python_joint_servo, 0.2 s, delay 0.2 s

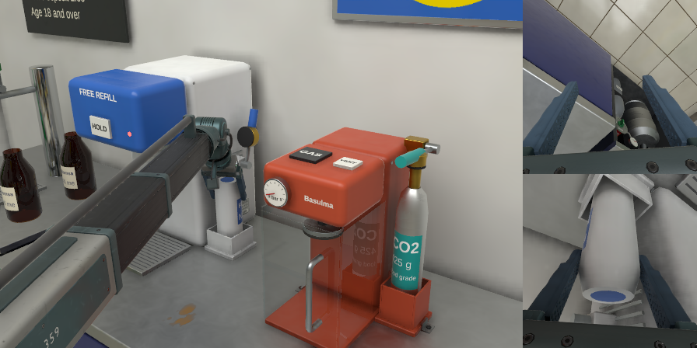R joints 18 186 224 0 -59 0, 938 -459 156, 48 -16 -86, 31 95 0, 67. L joints 0 132 210 0 -90 0, 794 170 123, 0 0 -100, 0 100 0, 80. Torso joints 753. Camera -335 -412 712, 92 -10 -37, -11 -99 -3
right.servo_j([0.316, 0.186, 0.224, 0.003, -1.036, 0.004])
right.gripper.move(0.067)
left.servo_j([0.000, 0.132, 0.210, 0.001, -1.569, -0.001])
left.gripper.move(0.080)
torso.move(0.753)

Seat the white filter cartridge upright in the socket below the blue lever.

right.gripper.move(0.080)
